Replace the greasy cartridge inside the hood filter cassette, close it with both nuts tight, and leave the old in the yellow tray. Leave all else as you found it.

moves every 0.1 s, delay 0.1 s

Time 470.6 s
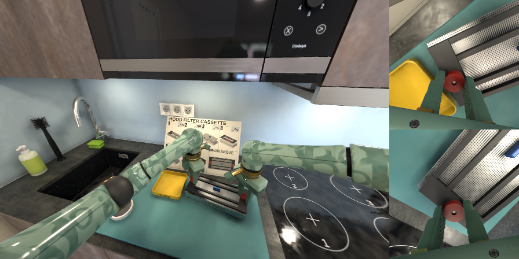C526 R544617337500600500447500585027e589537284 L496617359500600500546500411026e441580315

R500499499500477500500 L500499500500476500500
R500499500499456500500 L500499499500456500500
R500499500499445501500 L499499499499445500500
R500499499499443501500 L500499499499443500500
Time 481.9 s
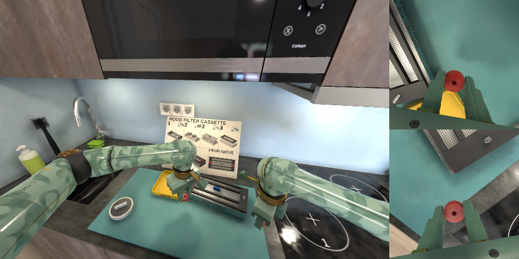C526 R550617314500600501568499574026e606569268 L487616334500600500417500444026e416560319

R500523500 L499525500
R500517500 L500518500
R500512500 L500513500
R500508499 L500509499
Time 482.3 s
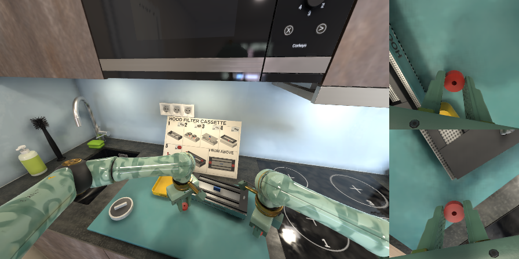C526 R550627313500600500568500573026e605575266 L486627333500600500417500444026e416567317

R500504499 L500505499
R500501500500500500512 L500501499500500500512
R500500500
L500500500
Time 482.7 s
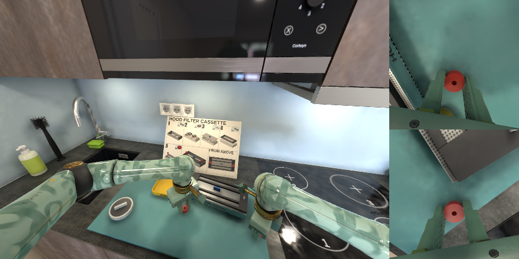C526 R550630313501600500568499574038e605577265 L486630333500600500417500444038e416568316

hold
R500498499 L500498500
R500489499 L500490499
R500478500 L500480499
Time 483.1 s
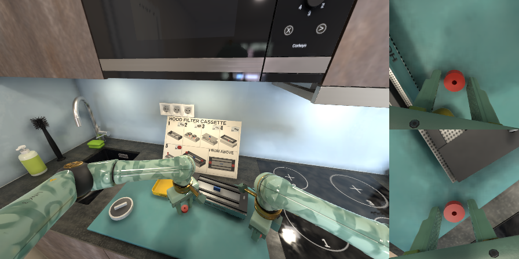C526 R550628313500600500568499574038e605576265 L487628333500600500417500444038e416567316

R500464500 L500468500
R499456501500504500492 L499460500500503500500
R493461508500520500500 L495460502500515500500e497480503
R486473515500537500500 L491467505500530500492e494489500
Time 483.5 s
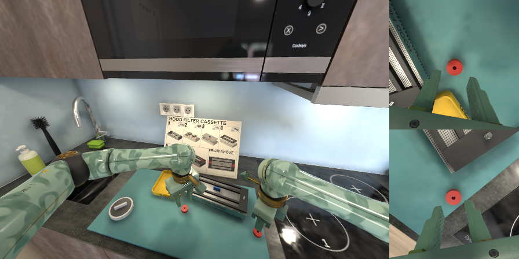C526 R550614314500600501571499570030e607568268 L486615333501600500415501448038e415561318

R481486521500548500500 L487479509500541500500e493498498
R480494523501552500500 L486489511500547501500e491505496
R480498523501554500500 L486494510501549501500
R480499522501554500500 L486496510501549500500
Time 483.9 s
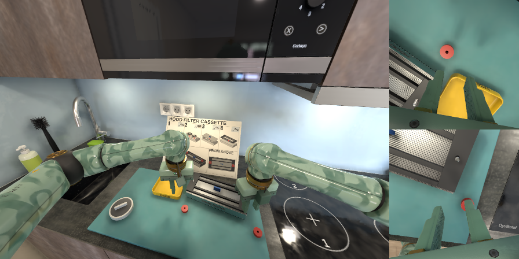C526 R542609323500600500600500508030e600558276 L481608337500600500400500506030e412559317

R480500523501554500500 L485497510501550500500
R480500523502554499500 L485497510500550500500
R480500523502555499500 L485496510501550501500e497511496
R480499523502554500500 L485496510501550501500e496513495
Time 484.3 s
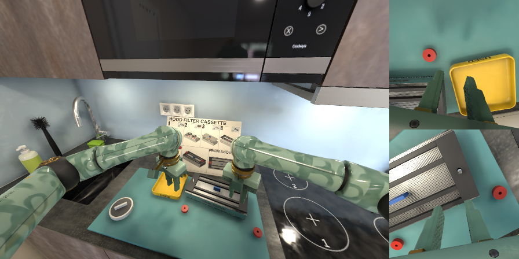C526 R534609333501600500576499435030e590552284 L475606342500600500429501570030e409562315

R480499523502553500500 L486497510501549500500e497512495
R481499522502551500500 L486497510501547500500e497510496
R483499519501545500500 L487497509501543501500e497508496
R486500516501539500500 L489497507500537501500e499507497
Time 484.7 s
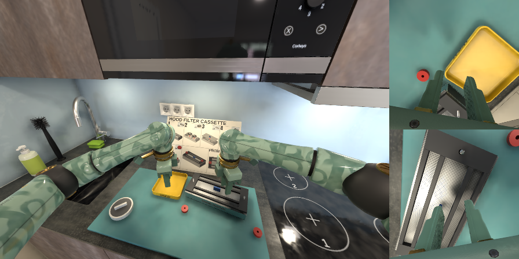C526 R525609343500600499503499400030e574546290 L469605346500600500498500600030e407568313

R488499514502532500500 L492497505500531500500
R490500511501525500500 L493498504501525500500
R493499507501518500500 L495499503501518500500
R495499505501512500500 L496499503500512501500
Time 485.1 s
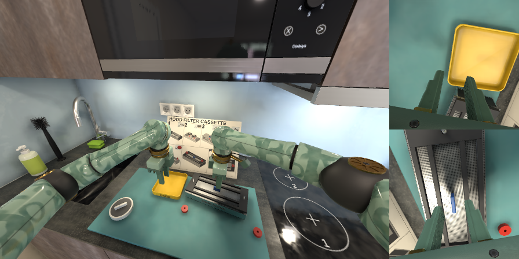C526 R521609348500600500465500406030e566545292 L466604349500600500536500593030e407570312

R498499502501506500500 L499499501500506501500
R500500500500502500500
L500499499
hold
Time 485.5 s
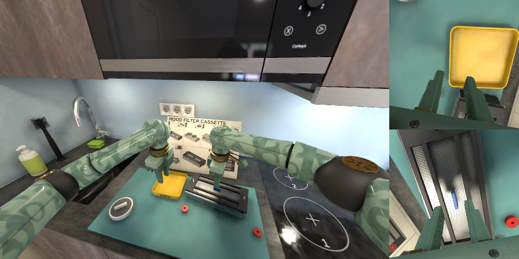C526 R520609349500600500459500409030e565545292 L465604349499600500541500591030e407570312

hold
R500499500
R500503500500500500485
R499511499
R499517499
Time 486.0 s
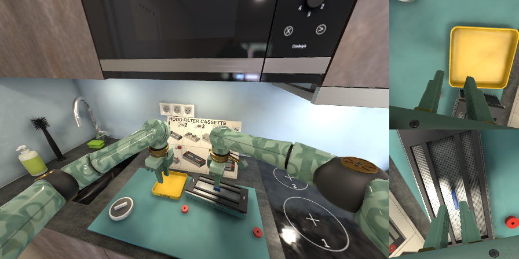C526 R520610349500600500459500409015e565545292 L465604349499600500541500591030e407570312

R499518500
R500515500
R500511499
R501506500
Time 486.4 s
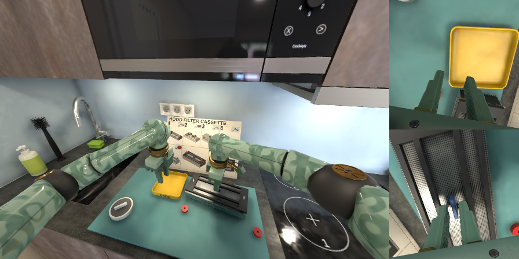C526 R520618348500600500459500409015e564550292 L465604349499600500541500591030e407570312

hold
hold
R500500499500500500485
hold
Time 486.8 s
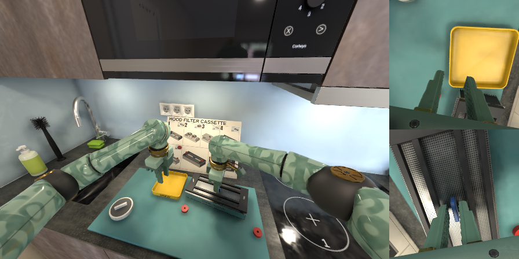C526 R520619349500600500459500409010e563551292 L465604349499600500541500591030e407570312

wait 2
R500498499
R500492499
R500484500
R499479500
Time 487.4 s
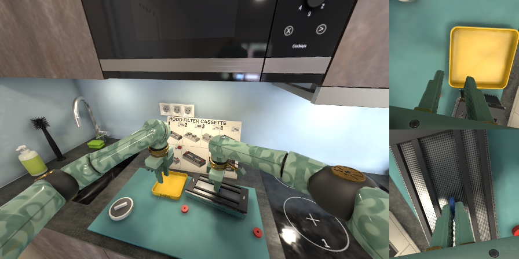C526 R520617348500600500459500409005e564549292 L465604349499600500541500591030e407570312

R500479499
R500484499
R500488500
hold
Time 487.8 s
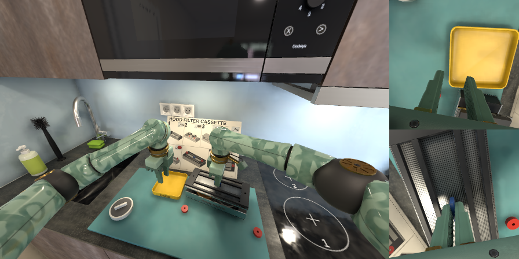C526 R520610349500600500459500409005e565546292 L465604349500600500541500591030e407570312

R499497499
hold
hold
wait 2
R507499492 L507501500
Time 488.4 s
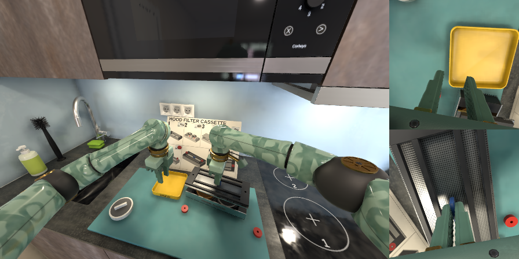C526 R520609349500600500460500409005e564545292 L465604349499600500541500591030e407570312

R514499482 L515502501
R522499472 L525502501
R527498465 L532503502e528506508
R530498460 L537504502500500499500
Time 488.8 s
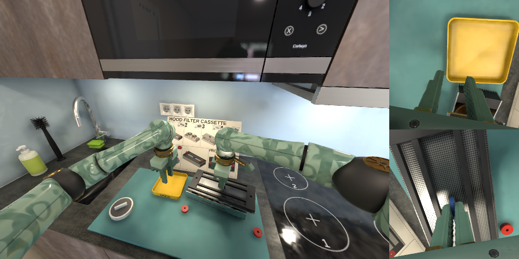C526 R524609342500600501460501409005e575544290 L471605350499600500541500591030e412571314

R531499458 L539506502
R532498458 L539505503
R531498459 L537505503500500500497
R529498461 L533506503500500500497
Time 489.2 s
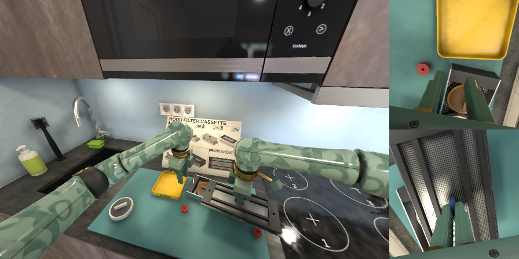C526 R539608324500600501460501408005e598540279 L489607351500600499541501591030e430573317

R527498464 L528507504
R523498468499500500500 L524507504e526507498
R520499472 L520506504e523507497
R516499477 L516506504
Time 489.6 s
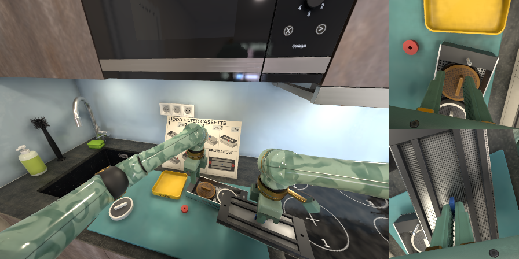C526 R548607312500600501460501408005e608539271 L499610353499600499541501591027e439574317

R513499482499500500500 L513505503
R509499487 L510503502
R506498491 L507502501
R503498495 L503501501501499500500
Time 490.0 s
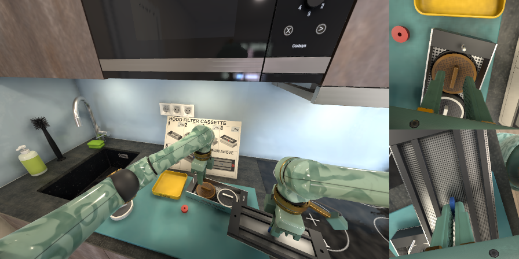C526 R554607304500600500460500408005e615539264 L505612354500600500541501591027e446575316

R501499498
hold
hold
L504509497500500500497
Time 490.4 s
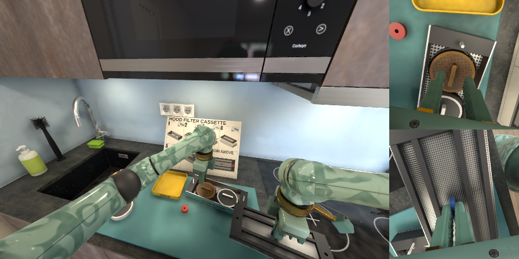C526 R555607303500600500460500408005e615539264 L506612354500600500540500592027e447575316

L508518496
L508523496500501500500
L505521497
L503517498
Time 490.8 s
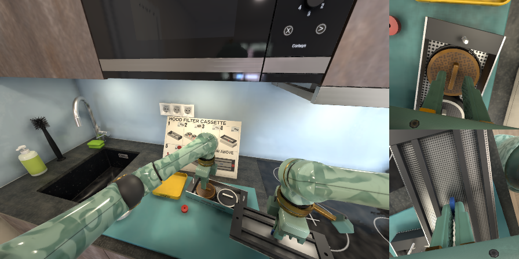C526 R555607303500600500460500408005e615539264 L509620353499600500541500591024e449578314

L501511499
L500506499
hold
hold
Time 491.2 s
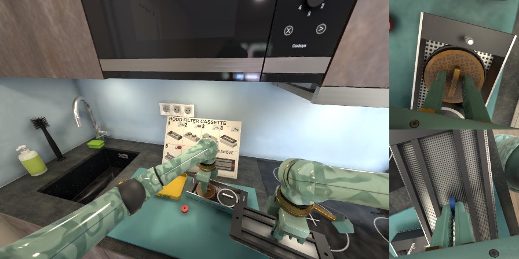C526 R555607303500600500460500408005e615539264 L509624353499600500541500591024e450581313

L499499500500500499476
hold
L500500500500500500500
hold
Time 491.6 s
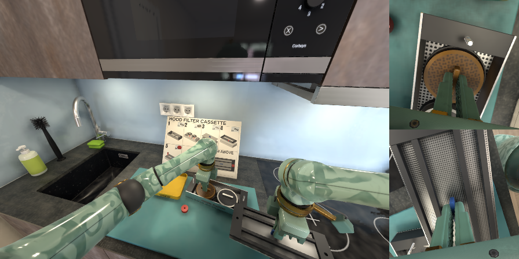C526 R555607303500600500460500408005e615539264 L509624353500600500541500591007e450581313

L500498499
L500492499
L500484500
L499475500
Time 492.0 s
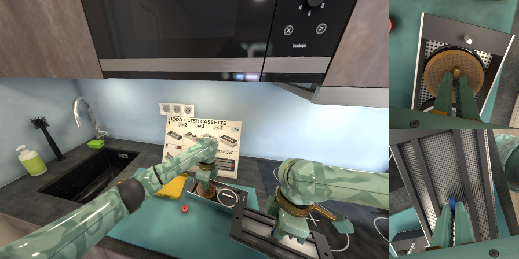C526 R555607303500600500460500408005e615539264 L509621353500600500541500591007e450580314

L500470499
L500470499
L500474499
L500481499
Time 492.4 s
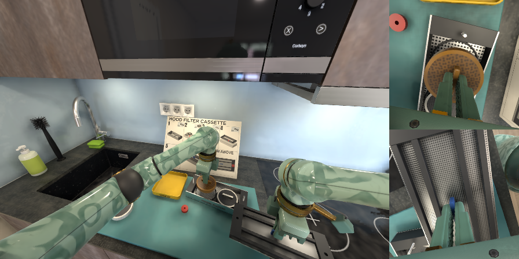C526 R555607303500600500460500408005e615539264 L509611353500600500541500591007e449574316

L500487500
L500493500
hold
hold
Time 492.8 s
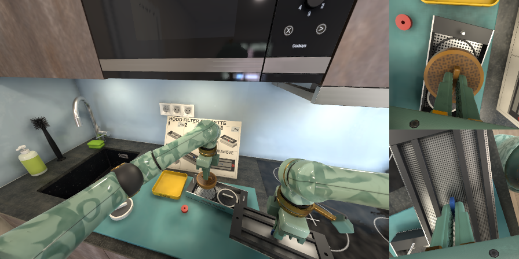C526 R555607303500600500460500408005e615539264 L509606353500600500541500591007e449570318

L489499502e493504499
L478499505
L465499509
L456499511
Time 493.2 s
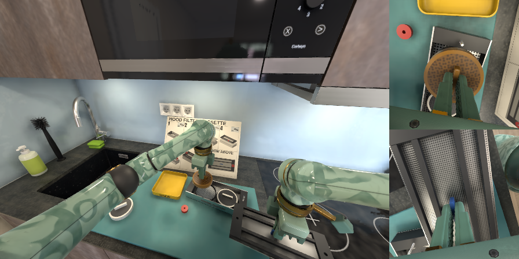C526 R555608303500600500460500408005e615539264 L501607355500600500541500591007e442572318

L450499512
L449500513
L451500512e463497497
L455500511
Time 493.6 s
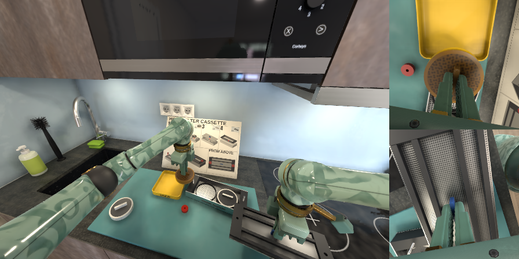C526 R555608303500600500460500408005e615539264 L483607360500600500541500591007e430572317

L462505509
L471512507
L483517504
L493519502
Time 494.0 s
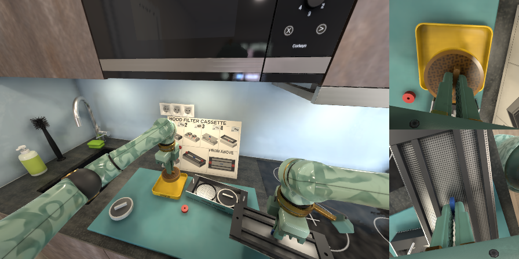C526 R555607303500600500460500408005e615539264 L468611364500600499541500591007e418574315

L498516500
L500511499
hold
hold
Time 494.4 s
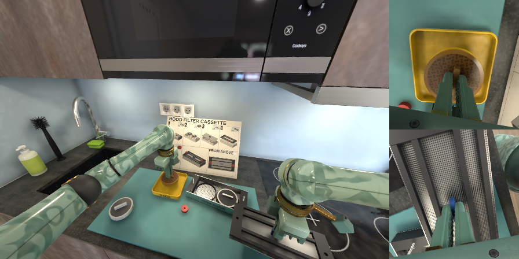C526 R555607303500600500460500408005e615539264 L468616364500600500541500591007e418577313

hold
L500507500
L500515500
L500517499
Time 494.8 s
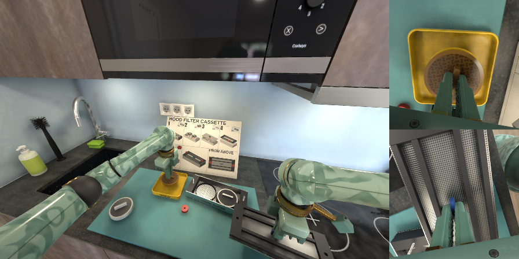C526 R555607303500600500460500408005e615539264 L468618364500600499541501591007e419578313

L500513499
L500510499
L500507500
hold
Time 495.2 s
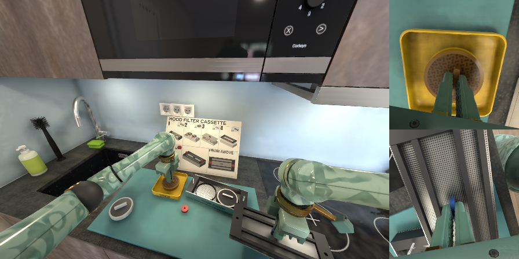C526 R555607303500600500460500408005e615539264 L468624364500600500541500591007e420581312

L500501499501500500519
hold
hold
hold
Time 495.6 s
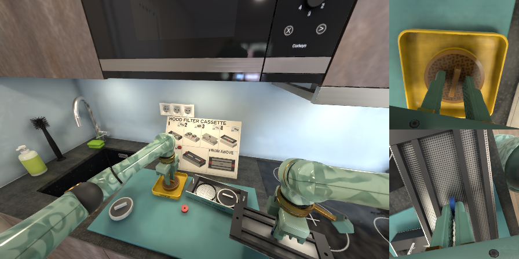C526 R555607303500600500460500408005e615539264 L468625364500600500541500591026e419582311

L499497500
L499488500
L499476499
L494464494
L486459489
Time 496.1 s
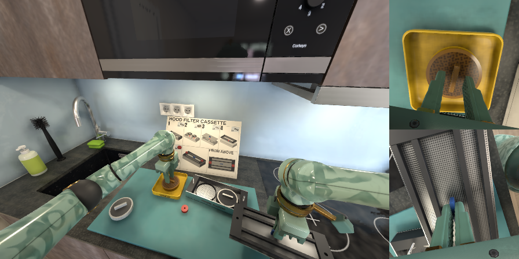C526 R555607303500600500460500408005e615539264 L467618364500600501541499591026e417577313

L471471481e466485494
L459487473e455494482
L453498468e450497474
L452500467e450495470
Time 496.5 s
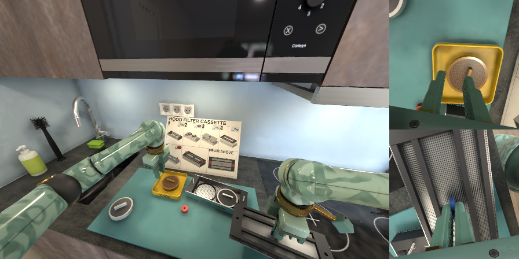C526 R555607303500600500460500408005e615539263 L454608355500600501541499591026e399573307

L452501467499496500500e453493467
L454502468499490501503
L458504471499476500500
L464506475499463500500
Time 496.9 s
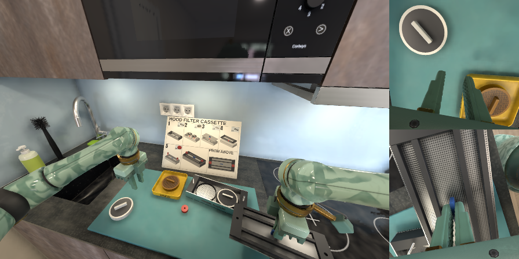C526 R555608303500600500460500408005e615539264 L437609344500600501535499594027e385571296

L471507480499459500500
L477507484499461500500
L482506488499467500500
L486505490499473500500
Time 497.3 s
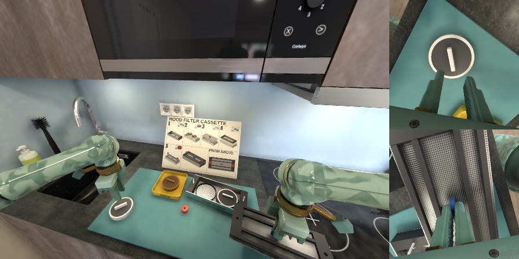C526 R555608303500600500460500408005e615539264 L423612335500600501474499597029e371561283

L490503493499481500500
L493501495500487500500
L496500497500493500500
hold
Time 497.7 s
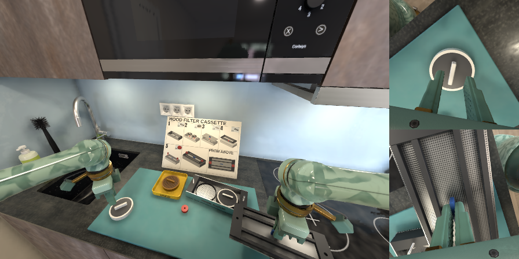C526 R555608303500600500460500408005e615539264 L420613332500600500452500587029e369559281

hold
L500500500
hold
hold
L505509502500500500495
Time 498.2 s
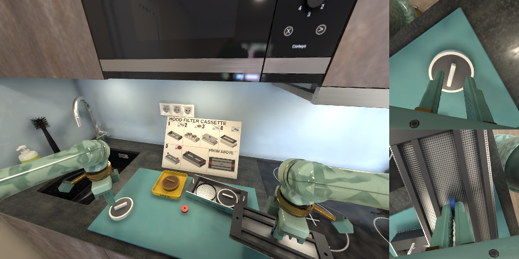C526 R555608303500600500460500408005e615539264 L419613332500600500450500586029e369558280

L509518504
L509523504
L506522503
L503517501
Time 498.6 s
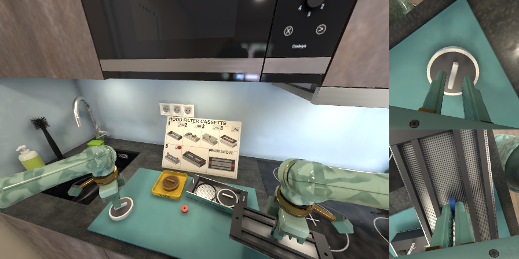C526 R555608303500600500460500408005e615539264 L422621334499600500450500586024e371563282

L501511500
L500506499
hold
hold
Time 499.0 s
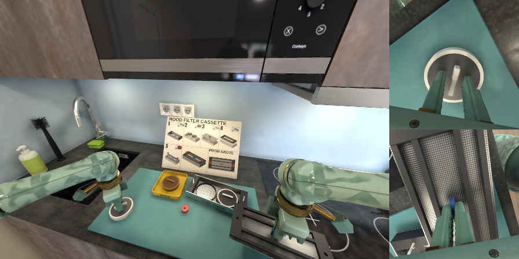C526 R555608303500600500460500408005e615539264 L423626334500600500450500586024e372566283

L500499500500501500476
hold
hold
hold
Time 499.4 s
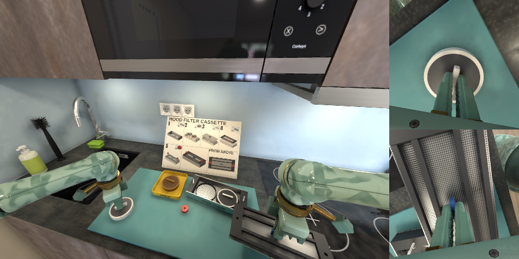C526 R555608303500600500460500408005e615539264 L423625334500600500451500587007e372566283

L500498499
L500491499
L500483500
L500474500
L500468499
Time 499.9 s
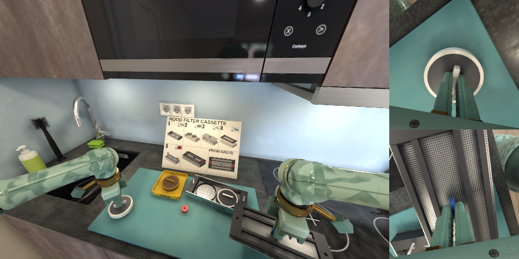C526 R555608303500600500460500408005e615539264 L423619334500600500451500587007e372563283

L500469499
L500474500
L500481500
L500487499
